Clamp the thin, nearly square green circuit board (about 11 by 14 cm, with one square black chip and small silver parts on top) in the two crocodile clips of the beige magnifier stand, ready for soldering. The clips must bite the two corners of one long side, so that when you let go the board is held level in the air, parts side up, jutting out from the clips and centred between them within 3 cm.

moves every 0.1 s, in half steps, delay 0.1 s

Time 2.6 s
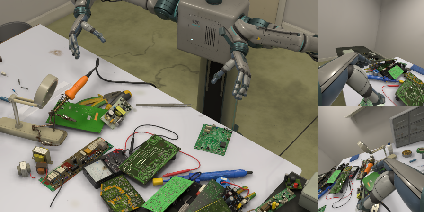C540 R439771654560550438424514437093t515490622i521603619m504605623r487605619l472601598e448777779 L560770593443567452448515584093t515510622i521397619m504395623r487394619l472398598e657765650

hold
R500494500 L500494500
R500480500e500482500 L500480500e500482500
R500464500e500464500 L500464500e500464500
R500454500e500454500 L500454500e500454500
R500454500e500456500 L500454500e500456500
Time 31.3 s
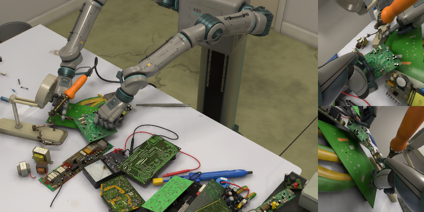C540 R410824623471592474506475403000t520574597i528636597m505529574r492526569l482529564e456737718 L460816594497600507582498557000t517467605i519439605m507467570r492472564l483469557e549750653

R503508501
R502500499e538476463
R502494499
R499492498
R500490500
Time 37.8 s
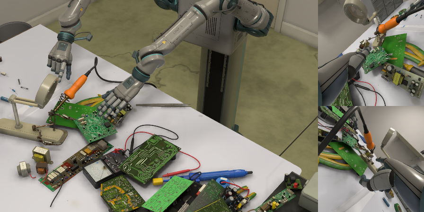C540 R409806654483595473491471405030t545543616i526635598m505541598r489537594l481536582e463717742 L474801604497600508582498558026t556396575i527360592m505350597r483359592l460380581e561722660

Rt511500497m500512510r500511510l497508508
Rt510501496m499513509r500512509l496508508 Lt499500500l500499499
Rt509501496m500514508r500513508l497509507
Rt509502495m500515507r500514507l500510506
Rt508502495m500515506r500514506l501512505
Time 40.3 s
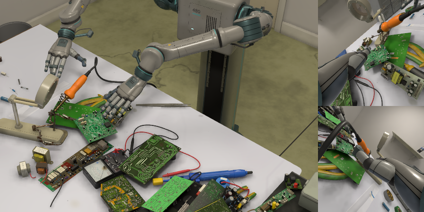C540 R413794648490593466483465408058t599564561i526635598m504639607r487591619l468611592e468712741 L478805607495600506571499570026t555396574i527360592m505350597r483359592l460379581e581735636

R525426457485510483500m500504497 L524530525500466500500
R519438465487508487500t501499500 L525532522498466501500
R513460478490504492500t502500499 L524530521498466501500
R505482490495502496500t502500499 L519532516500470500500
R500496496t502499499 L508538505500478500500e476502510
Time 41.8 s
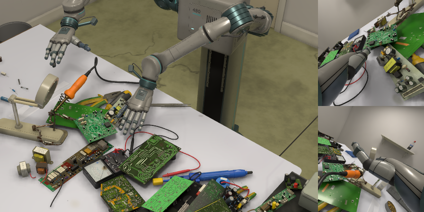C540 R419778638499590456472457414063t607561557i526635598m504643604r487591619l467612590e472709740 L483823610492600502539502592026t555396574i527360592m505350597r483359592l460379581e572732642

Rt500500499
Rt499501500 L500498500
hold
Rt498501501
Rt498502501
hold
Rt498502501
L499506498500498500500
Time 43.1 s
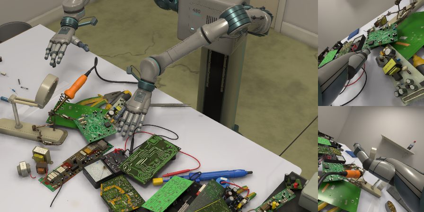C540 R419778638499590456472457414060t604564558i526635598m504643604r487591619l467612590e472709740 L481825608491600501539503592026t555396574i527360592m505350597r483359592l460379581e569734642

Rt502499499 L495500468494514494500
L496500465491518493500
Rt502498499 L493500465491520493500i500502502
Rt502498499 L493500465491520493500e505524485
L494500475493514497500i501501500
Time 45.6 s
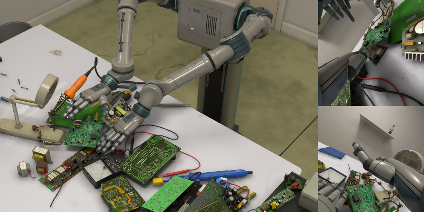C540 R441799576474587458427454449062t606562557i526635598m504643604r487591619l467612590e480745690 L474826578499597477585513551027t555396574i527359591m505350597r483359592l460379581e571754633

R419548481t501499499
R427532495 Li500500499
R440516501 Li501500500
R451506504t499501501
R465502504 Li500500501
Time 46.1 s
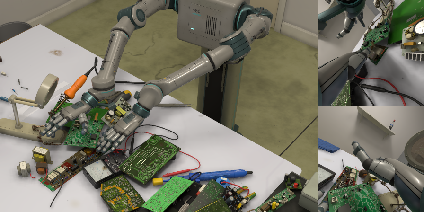C540 R423809572474587458427454450063t607561556i526635598m504643604r487591619l467612590e478762687 L474826578499597477585513551026t555396574i527360592m505350597r483359592l460379581e571754633

R480500502t499501500 Li500500499
R491500501t499501500 Li500499498
Rt499501500 Li500499499
Rt499501501 Li500498497
Li500499499
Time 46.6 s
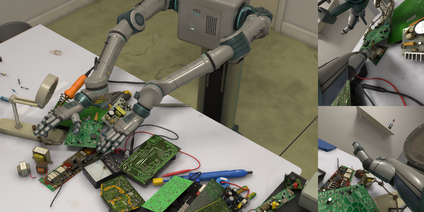C540 R419809573473587458427453450062t606563557i526635598m504643604r487591619l467612590e477764687 L474826578499597477585513551026t555396574i527360593m505350597r483359592l460379581e571754633

Rt499500501
R501504497 Li500500499
R502512492
R502518492
R502520496 Li501500499
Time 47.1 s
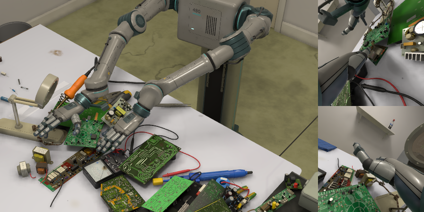C540 R419811572473587458427453450061t605563558i526635598m504643604r487591619l467612590e480769685 L474826578499597477585513551026t555396574i527360592m505350597r483359592l460379581e571754633

R502516499
R501514502 Li501499498
R504516502r501499500 Li500500499
R502518503t501500500r501497500 Li500501500
R501518502t501499499r501493501
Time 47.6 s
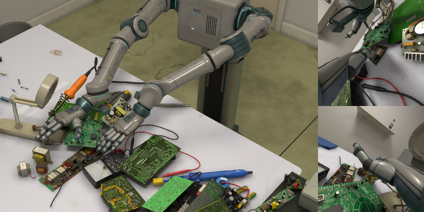C540 R420814572473586457428452450062t605563558i526635598m504643604r488594619l467612590e480770685 L475826578499597477585513551026t555396574i527361592m505350597r483359592l460379581e571754633

R501516502t502499499r499489502 Li500499498
Rr498487502 Li500498498
R501516502r497485502
Rt501499499r497483501 Li500499500
Rr497482501 Li500499499
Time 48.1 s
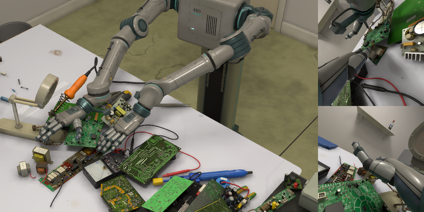C540 R420814572472586457428451450063t607562557i526635598m504643604r488594619l467612590e480770685 L475826578499597477585513551026t555396574i527361592m505350597r483359592l460379581e571754633

Rt499500500 Li500499500
R499522503
R500528504t499501501
R501534506t498502501r500483500 Li500499498
R501536506 L498502497
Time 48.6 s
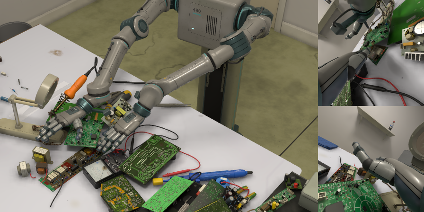C540 R420815572471585457429450450063t606562557i526635598m504643604r486594619l467612590e480771685 L475826578499597477585513551026t555396574i527361593m505350597r483359592l460379581e571754633

R501536506t500501500r501483501 Li500498498
R502534503t499501500 Li499500500
Rt500500499r499483501 Li499500500
Rt500500499 Li500499499
Rt499500500 Li501499499
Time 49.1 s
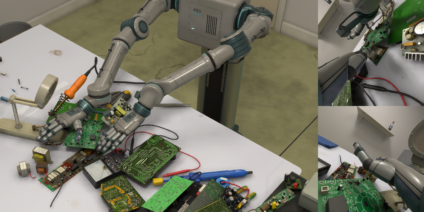C540 R420816572470585456429450450061t604564557i526635598m504643604r488597619l467612590e480772685 L475826578498597477585514551026t555396574i526360593m505350597r483359592l460379581e571754633

Rt500500501
Rt500500501 L497504499500502500500
L498506497497504499500
Rt501499499 L500508493493504497500
L499510491492506495500
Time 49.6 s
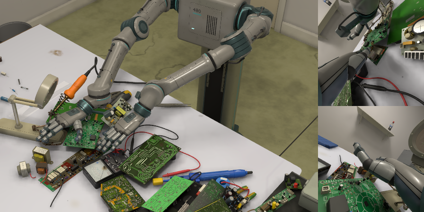C540 R420816572470585456429450450061t605563558i526635598m504643604r488597618l467612590e480772685 L475826577499597475586514549026t555396574i527360592m505350597r483359592l460379581e571754633

Rt501499499 L499512491491508493500
Rt501499500 L498510492495508496500
Rt500499501 L495504491499508498500
Rt500499501 L492500491500506500500
Rt501500500 L492500495
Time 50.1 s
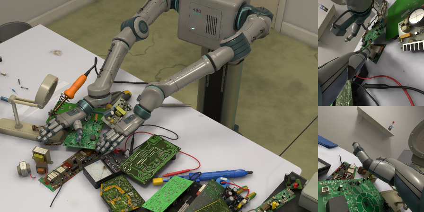C540 R420816572470585456429450450062t606562558i526635598m504643604r488597618l467612590e480772685 L475827575499596471590514542026t555396574i527360592m505350597r483359592l460379581e571756633

Rt500501500 L492500498
Rt500500499 L495502499
Rt501499499
Rt500499500
Rt499501501
Rt499501501
Rt499501501
L495506496
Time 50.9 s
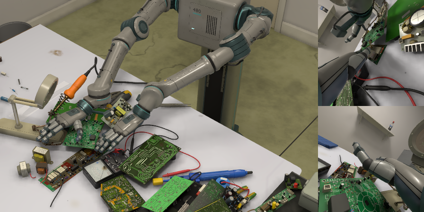C540 R420816572470585456429450450062t606562558i526635598m504643604r488597618l467612590e480772685 L474826575499596471590514542026t555396574i527360593m505350597r483359592l460379581e571756633

Rt500500499 L495508496i500499499
Rt499500500
hold
Rt499501501
hold
Rt500501500 L496502498i499500500
Rt501499499
Rt502499499 L496500498
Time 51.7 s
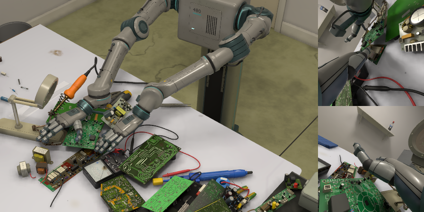C540 R420816572470585456429450450061t604564558i526635598m504643604r488597618l467612590e480772685 L474827575499596471590514542026t555396574i527360592m505350597r483359592l460379581e570757633

hold
Rt501499500 Li500500499
Rt501499499 L496502498
Li501499498
Rt499500500 Li501500499
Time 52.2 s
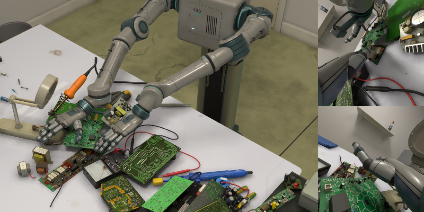C540 R420816572470585456429450450062t607562557i526635598m504643604r488597618l467612590e480772685 L474826575499596471590514542026t555396574i526361593m505350597r483359592l460379581e570757633

hold
L495504496500502500500
Rt499501501 L493504492i501498498
Rt499502500 L492504491500504500500
Rt499501501 L493504492
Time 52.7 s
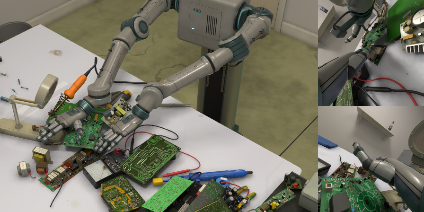C540 R420816572470585456429450450062t605563558i526635598m504643604r488597618l467612590e480772685 L473826575499596471590514541026t555396574i527361593m505350597r483359592l460379581e570758633

L495504491500504500500
Rt500499501 L492504491i500499499
L492504491500502500500i500499499
L493504492500504500500
L492502491i500499500
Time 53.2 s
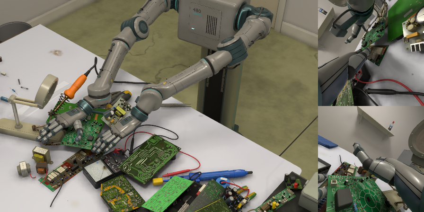C540 R420816572470585456429450450062t605563558i526635598m504643604r488597618l467612590e480772685 L472826573498596471591514538026t555396574i527360592m505350597r483359592l460379581e569761633

Rt501500500 L492502491500502500500
Li500499499
Rt501499499 L497506495502502499500
Rt502498499 L498504497i500498497
Rt501499499 L498504497500500500500i499500500
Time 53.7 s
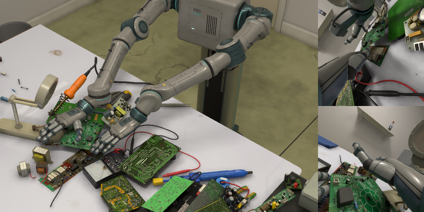C540 R420816572470585456429450450062t606562558i526635598m504643604r488597618l467612590e480772685 L471826572498596471592513536026t555396574i527360593m505350597r483359592l460379581e568763634

hold
Rt500500499 Li500500499
R502518503t499501500 Li500499499
R502506503 Li500498497
R502494503t498501501 Li500498497
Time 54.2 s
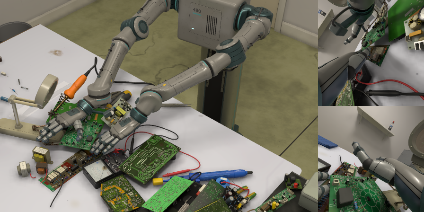C540 R420815572471585457429450450062t606562557i526635598m504643604r488596619l467612590e480770686 L471826572498596471592513536026t555396574i527360593m505350597r483359592l460379581e568763634

R502486503t498501501r499483501 L497502499
R502476503t499501501 Li500499499
R504474502t499501500r500489500
R501478502 Li501500499
R501490502t501500499
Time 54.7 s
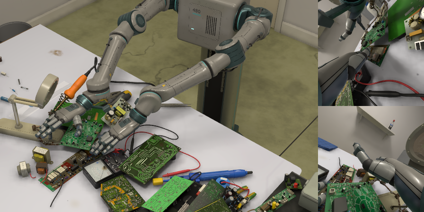C540 R420810572473586457427453450061t604563558i526635598m504643604r487579620l467612590e478764687 L471827572498596471592513536026t555396574i526360592m505350597r483359592l460379581e568763634

R498494501t501500499 Li501499497
hold
Rt502499499 Li501499498
R500500500t501498500 Li501498498
Rt501499499
R520498498t501499499 L506500499
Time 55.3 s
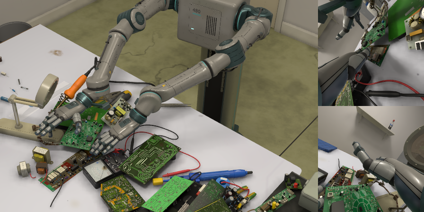C540 R420809573473586457427453450062t606562557i526635598m504643604r487578620l467612590e478763687 L471827572498596471592513536026t555396574i527360592m505350597r483359592l460379581e568763634

R544492495t500501500 L517502497i500499499
R564478501t499500501 L537486499i500499499e543476481
R575462508t499500501 L556466504i500500501
R575448520t499500500 L569448514
R571442529t499501501 L576446529500502500500
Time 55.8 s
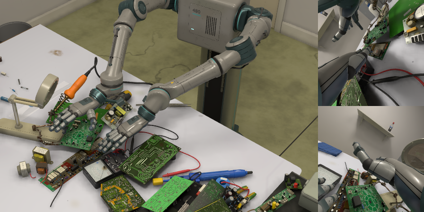C540 R436802574473586457427453451062t606562557i526635598m504643604r487578620l467612590e480747689 L482821572497596471592514536027t555396574i527359591m505350597r483359592l460379581e581753629

R559438539 L579450539i500501501e591432496
R544434550 L580454543e591442504
R535432558501500502500t500500499 L581456545501500497500e591450511
R533432562t501499499 L580456548e591460515
R532434560 L578458544e589470519
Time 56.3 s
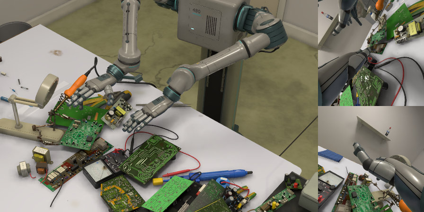C540 R449784588472586457427452451061t605563557i526635598m504643604r487578620l467612590e482724702 L504808584497595470592514536026t555396574i527360592m505350597r483359592l460379581e606738631

R529440552t500500501 L570462539e580480520
R521458539t501500500 L553474529
R511476522 L531484516
R502492508t501499500 L510496505
Rt501499499 L502500499
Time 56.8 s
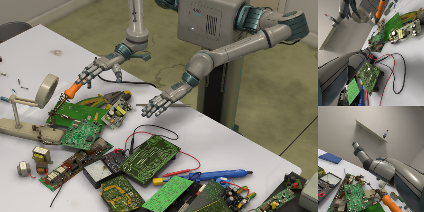C540 R454774597473586457427452451062t607562557i526635598m504643604r487578620l467612590e483715711 L515801591497596471592514536026t555396574i527360592m505350597r483359592l460379581e620735635

R500500500
hold
Rt499500501
Rt499500501
L501500502
Rt499501500 L503498501
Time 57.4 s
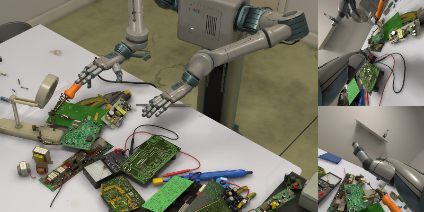C540 R454774597473586457427452451063t606562557i526635598m504643604r487578620l467612590e483715711 L515801591498596471592513536026t555396574i527360592m505350597r483359592l460379581e620734635

hold
hold
Rt499501501 L500500500
hold
hold
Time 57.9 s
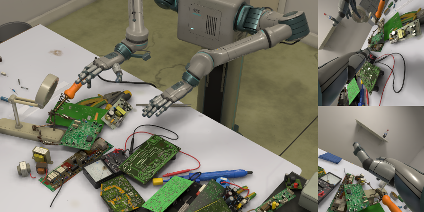C540 R454774597473586457427452451061t605563558i526635598m504643604r487578620l467612590e483715711 L516801591498596471592513536026t555396574i527360592m505350597r483359592l460379581e620734635

hold
Rt500499500
hold
Rt501499500
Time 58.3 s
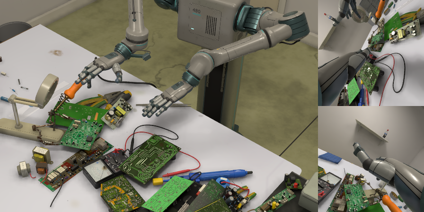C540 R454774597473586457427452451061t605563558i526635598m504643604r487578620l467612590e483715711 L516801591498596471592513536026t555396574i527360592m505350597r483359592l460379581e620734635

hold
hold
Rt501499499
hold
hold
Rt500501500
Rt499501501
hold
Rt500500499
Rt500500499
Rt499501500
hold
hold
hold
hold
hold
Rt500499500
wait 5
Rt501500499
done
